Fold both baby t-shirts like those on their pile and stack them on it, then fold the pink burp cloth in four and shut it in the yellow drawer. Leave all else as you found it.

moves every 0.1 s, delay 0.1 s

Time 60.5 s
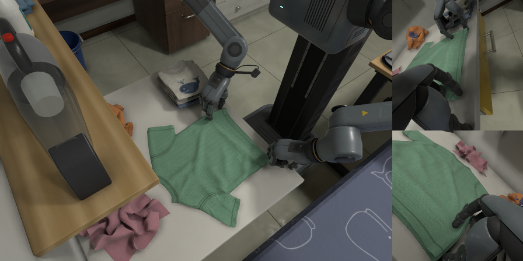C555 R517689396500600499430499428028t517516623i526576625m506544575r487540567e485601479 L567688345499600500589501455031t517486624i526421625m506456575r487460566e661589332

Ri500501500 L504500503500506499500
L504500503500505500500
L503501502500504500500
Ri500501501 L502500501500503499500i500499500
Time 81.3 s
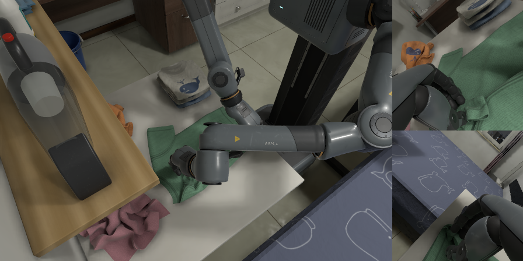C555 R542686370504600496570494429022t517528624i525566625m506566624r486566621e496578446 L497686338500600500565500424013t517467623i525438625m506438625r486439621e597625331

R498500503501500502500 Lt499510500i500495500m500495500r500495500
R498500503501500502500 Li500497500m500497500r500497500
R497500503502500501500 Lt500508500i500495500m500495500r500495500
R498501503502500501500
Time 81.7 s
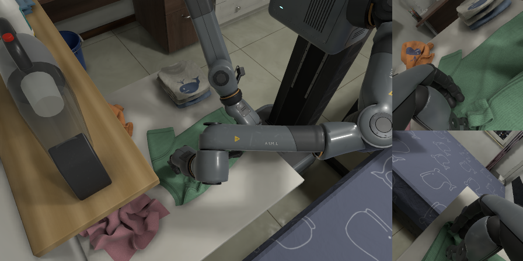C555 R541686371501600498570497428022t517528624i525566625m506566624r486566621e497576445 L497686338500600500565499424026t517476623i525434624m506433624r486433621e597625331

R498500503 Lt500506500i500496500m500496500r500496500
R498500503 Lt500505500i500496500m500496500r500496500
R498500503
R498500503
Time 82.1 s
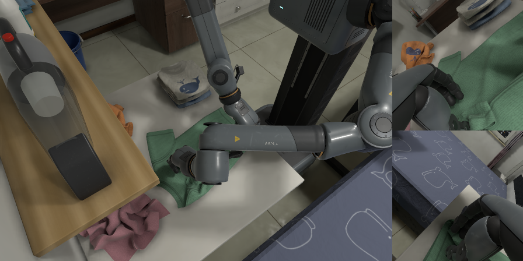C555 R540686372501600499570499428022t517528624i525566625m506566624r486566621e498574444 L497686338500600500565499424039t517483623i526428625m506428624r485428621e597625331

R499500502501500501500 Lt500500501
hold
R500500500500500500500 Lt500498500
Lt500498500
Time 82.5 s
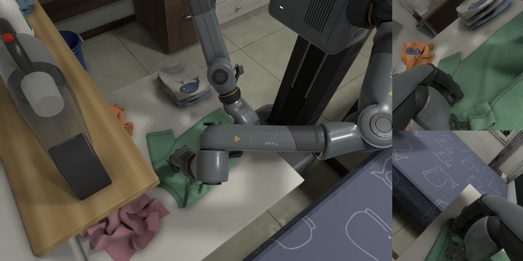C555 R540686373500600500570500428022t517528624i525566625m506566624r486566621e498573444 L497686338500600500565499424039t517483624i526427625m506427624r485427621e597625331

L500500500t500498500
Lt500498500
R500499500t500499500i500501500 L500499500i500499500r500499500
R500496500 L500496500
R500492500t500499500i500501500m500501500r500501500 L500493500i500499500m500499500r500499500
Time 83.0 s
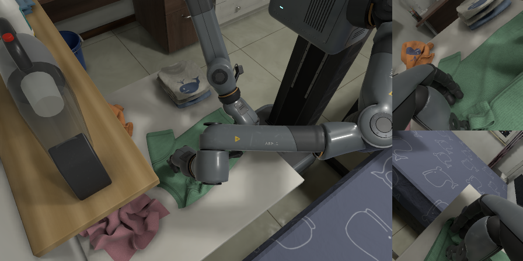C555 R540686373500600500570500428022t517528624i525566625m506566624r486566621e498574445 L497686337500600500565499424037t517481624i526427625m506427624r485427621e597625331

R500490501 L500490500
R499488501t500499500i500501500m500502500r500501500 L500489500t500501500i500499500m500498500r500499500e502493497
R499487502m500501500 L501488500e502492496
R499486503t500499500i500501500m500501500r500501500 L501486500
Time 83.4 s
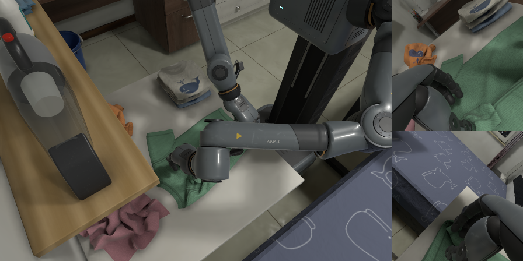C555 R540682373500600500570500428024t517527624i525567625m506567624r486567621e499570445 L497682337500600500565499424038t517481624i526426625m506426625r485426621e597623330

R497486503t500499500 L502485499
R492486505t500499500i500501500m500501500r500501500 L504483498
R482485508t500499500 L509481495
R472484510500501500500t500499500r500501500 L515480493
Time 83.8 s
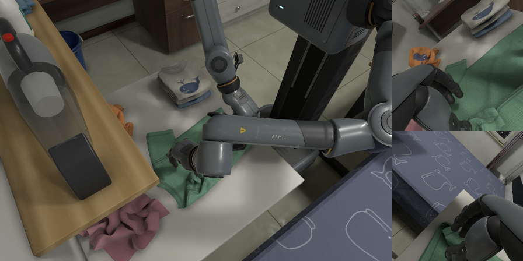C555 R538676375500600500570500428026t517526624i525568625m506568624r486568621e500563448 L498676337500600500565500424040t517481624i526425625m506425625r485425621e599620329

R462485511500502500500 L521480491
R456488511 L524481489
R454491509500502500500 L525485488
R455494506 L525489488
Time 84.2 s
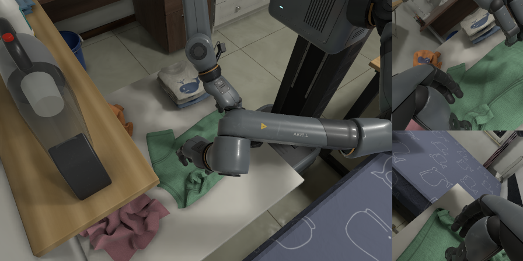C555 R523670379500600499568499427027t517525624i525569625m506569624r485569621e501556453 L506667333500600499565500424040t517481624i526425625m506425625r485425621e608617325

R458498503501501500500e496504504 L524493488
R461500500501501500500e491511505 L524495489t500499500m500501500
R462501499e490514505 L523496490
R463501497500501500500e491515503 L523497491t500498500i500501500r500501500
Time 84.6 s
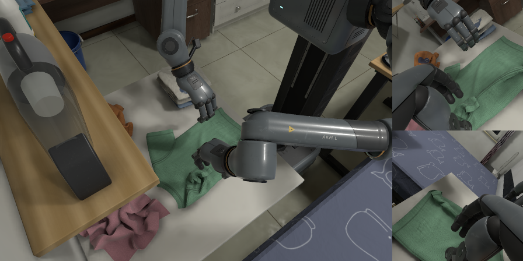C555 R504668381500600500567500426027t517525624i525569625m506569624r485569621e499557456 L517663328500600500565500424039t517481624i526425625m506425625r485425621e618614323

R466501495500502500500e493515500 L522497491t500499500m500501500
R469501494e493516500 L521498491t500499500r500502500e518491499
R472502494e492517500 L519498492i500501500m500501500r500501500e516491499
R474502494e493517500 L516499493t500498500r500501500e514493500
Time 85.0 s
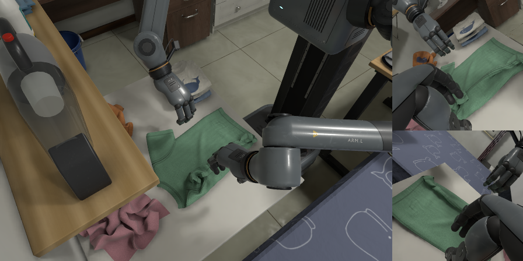C555 R489668379501600500566500424027t517525624i525569625m506569624r485569621e495564457 L527662324500600500565500424037t517480624i526426625m506426624r485426621e627611322

R478502494e494517500 L514500495t500499500i500501500m500501500
R484501496500501501500e495513501 L511500496
R492500498 L506499498
hold
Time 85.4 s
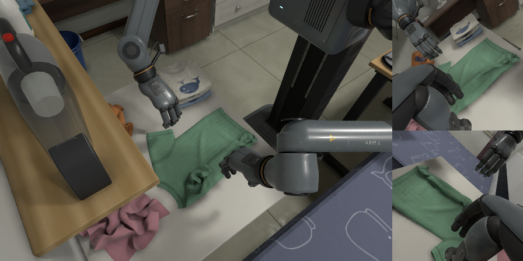C555 R480669377500600500565500424027t517525624i525569625m506569624r485569621e493570457 L533662322500600500565500424035t517479624i526427625m506427624r485427621e632608322

hold
hold
Lt502499500i500498500
R500500500 Lt522492500i501488501m500491502r500497501
L500500500t545469489i504459494m500474503r499485503
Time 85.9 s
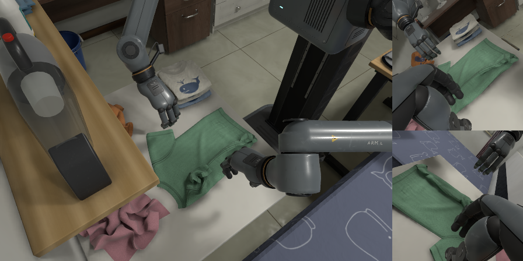C555 R479669377500600500565500424027t517525624i525569625m506569624r485569621e493571457 L533662322500600500565500424035t517479624i526427625m506427624r485427621e632608322

Lt549450473i506440478m500440492r496457496
Lt526438459i506448471m500438482r494443483
Lt497447461i503473480m500458480r495450474
Li501490490m500483487r497472480
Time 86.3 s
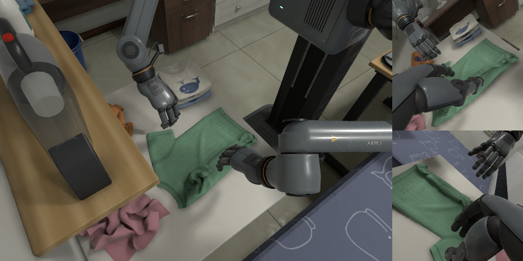C555 R479669377500600500565500424027t517525624i525569625m506569624r485569621e493571457 L533662322500600500565500424045t574430598i532368607m506370620r481384618e632608322

Lt489488492
Lt495501504i499505505m500514510r500503503
Lt493510512i498516515m500568517r504538521
Lt486516516i497522518m500601484r508587509
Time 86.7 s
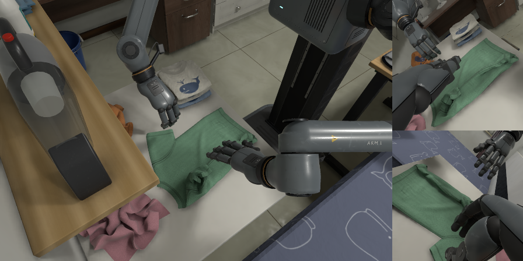C555 R479669377500600500565500424027t517525624i525569625m506569624r485569621e493571457 L533662322500600500565500424026t561400577i533359599m506357610r478358600e632608322

Lt478518513i497524516m500582449r508595463
Lm500535443r504561443
Lt489506501i499509504r501518458
Lt496504502r500501486
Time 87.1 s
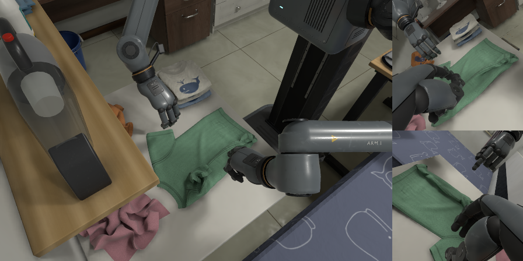C555 R479669377500600500565500424027t517525624i525569625m506569624r485569621e493571457 L533662322500600500565500424000t543417593i530384618m506459584r487458590e632608322

Lt498502502m500500497r500500494
Rt500499500i500501500 Lt499502501r500499495
Rt500493501i501509502m500494497r500497499
Rt500480502i502521503m500480481r501484489
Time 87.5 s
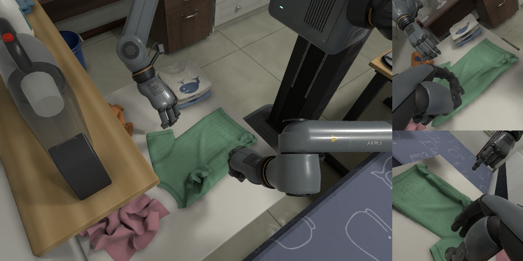C555 R479669377500600500565500424028t517525624i526569625m506569624r485569621e493571457 L533662322500600500565500424000t536422595i530390620m506460565r487463561e632608322

Rt500470500i503529500m500476464r502473471
Rt501472498i503526497m500486463r501476454
Rt501481496m500496473r500489464
Rm500500487r500498481
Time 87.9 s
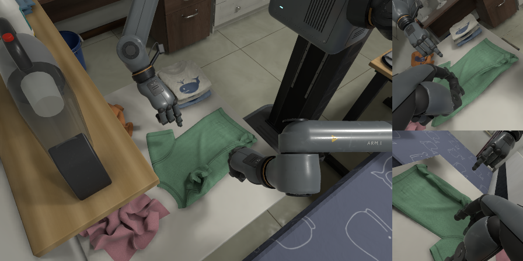C555 R479669377500600500565500424060t517496624i528599626m506544589r487541589e493571457 L533662322500600500565500424000t536423595i530390620m506460565r487463559e632608322

Rt500497499m500499494r500499494
Rm500499497r500500495
Rr500501496
Rt500503501i500499500
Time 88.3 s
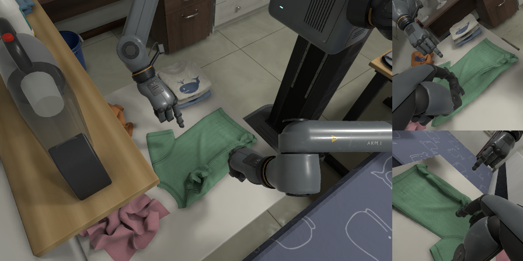C555 R479669377500600500565500424070t517488622i529603624m506544576r487539569e493571457 L533662322500600500565500424000t536423595i530390620m506460565r487463559e632608322

R502500498500502500500t500501500i500501499 L498500498
R504499494500506500500t500502501i500499500 L495501496501498501500
R505499492500508500500i500503499e499500503 L493502494
R506499491500508500500t499502501i500502499e498501504 L492502493501498501500
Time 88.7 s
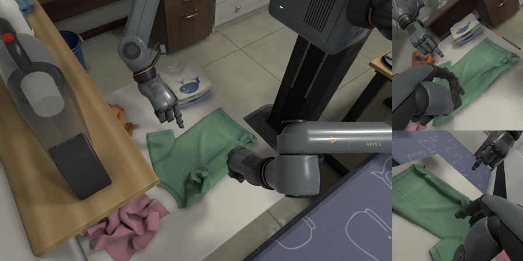C555 R480669375500600500562500421066t517489622i528599626m506544575r487540567e493570457 L532662321500600500566500424000t536423595i530390620m506460565r487463559e631609322

R507499491500509500500e498501504 L491502493501497501500
R507499490500510500500t499502500e498502504 L491502493
R507500490500510500500t500503501i500501500e498503504 L492503494500498501500
R506499490500510500500t500506502i500497501m500500498r500500498e498503503 L492503493501497501500
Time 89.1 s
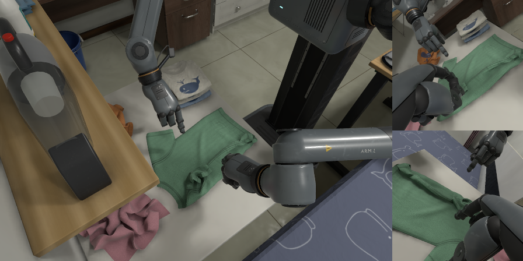C555 R483669371500600500551500414063t516491623i528597626m506544575r487540567e492571458 L529663318499600502568502427000t536423595i530390620m506460565r487463559e628611322

R506499490500510500500t501500500i500503499m500501500r500500501 L492503493501497501500
R507499490499511500500t500502500i500499500m500500499r500500499 L491503493501497501500
R508499489499511500500t500500499i500503498m500500501r500500501 L491503493
R507499489500511500500t500502501i500501500 L492503493500498501500
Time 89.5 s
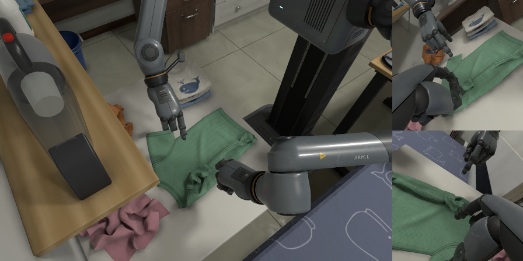C555 R485669367500600500536500407060t517494624i528597626m506544574r487540566e492571458 L525665315497600503571504430000t536423595i530390620m506460565r487463559e625612323

R507499489500511500500t500506501i500497501m500500499r500500499 L492504493500497501500
R507499490500512500500t500502500i500497500m500500501r500500501 L492504493501497501500
R507499490500513500500t500502499i500499499m500500501 L491504494501497501500
R507500490500513500500t500500499i500501499r500500501 L492504494501497501500
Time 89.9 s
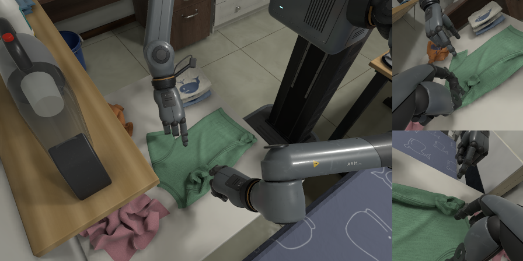C555 R488668362500600500520500402054t517499625i528595626m506544574r487540566e494568456 L521666312496600504573506432000t536423595i530390620m506460565r487463559e621614323

R507500489500512500500t500502499i500498499 L492505494501497501500
R508500489500513500500t500502500 L492505494501497502500
R507500489500513501500t500503500i500496500 L493505494500497502500
R507500489500513501500t500504500 L494505495500497501500
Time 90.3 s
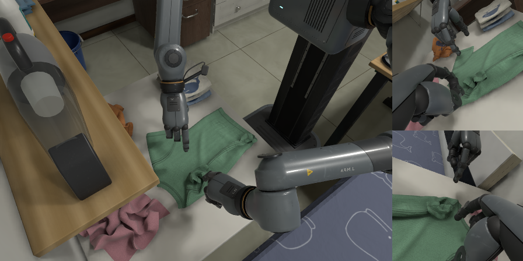C555 R492668357501600500500500400052t517500623i528593625m506544575r487540567e497566451 L517668309494600506576508436000t536423595i530390620m506460565r487463559e618616324

R507500489500514500500t500508501i500494501m500500498r500500498 L494505495501497501500
R507499490500514500500t500501500i500501500m500500499r500500499 L494505495501497501500
R507500490500514500500t500503500i500497500 L494505496501498502500
R506500490500514501500t499500499i500500499m500500501r500500501 L495506496501498502500
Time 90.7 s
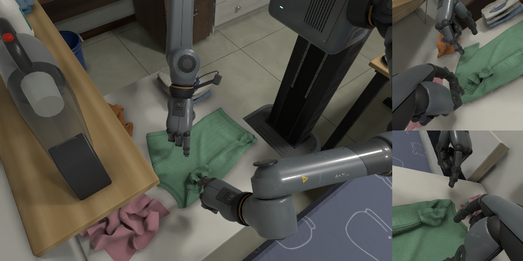C555 R495668353500600500480500402044t517506624i527589626m506544574r487540566e502562445 L515671307492599507579510439000t536423595i530390620m506460565r487463559e615617324

R504500492500510501500i500497500 L497504498500498501500
Rt500502500i500498500 L499502499
R500500500500501500500t500508500i499492500m500500498r500500498
Rt500499501i500499500m500500501r500500501
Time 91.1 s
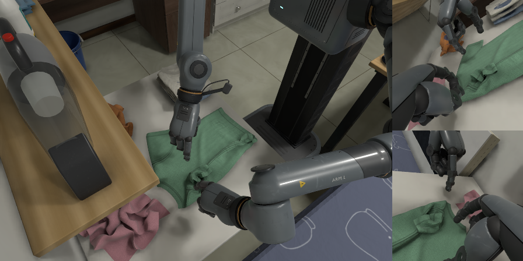C555 R496668349500600500466500406043t517507623i527587625m506544575r487540567e508560439 L513672305490599507580512441000t536423595i530390620m506460565r487463559e614619325

Rt500498500i500500499m500500501r500500501
R502499497500503500500t500497500i500502500m500500501r500500501 L499501499
R505499493500509500500t500497500i500499500 L498504498501498501500
R506500490500514500500t500499500i500498500e518496484 L497506498
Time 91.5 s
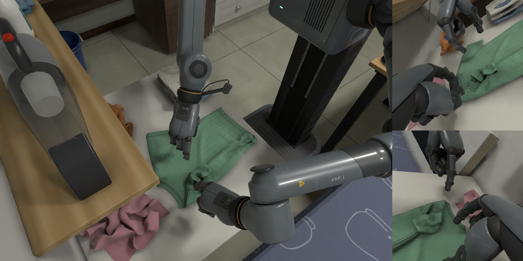C555 R496668349500600500464500407041t517508624i527585625m506544575r487540567e509560438 L513673305490599507580512441000t536423595i530390620m506460565r487463559e614619325

R506501490500515500500t500504500i499494500m500500499r500500499e517498484 L498506498501498501500
R507501490501515500500t500501500i500498500m500500499e517500484 L497506498501497502500
R506502489500517501500t500503500i500498500m500500501e515504485 L497507499501497502500
R507505489500518501500t500502500i500499500m500500501e510509487 L497507500501498502500
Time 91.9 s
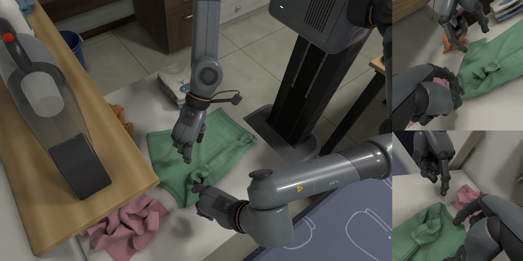C555 R499668345501600500445500416038t517508624i527581625m506544574r487540566e516559432 L512675305488599508582515445000t536423595i530390620m506460565r487463559e613620325

R507506489500518501500i500498500r500500501e503515490 L497506500501498502500
R507507490500518500500t500503500i500497500e499519491 L497507500501497501500
R506507490500518500500t500503500i500497500e499521491 L497508500501497501500
R505507490500517500500t500503500i500497500e499523491 L498508501501498502500
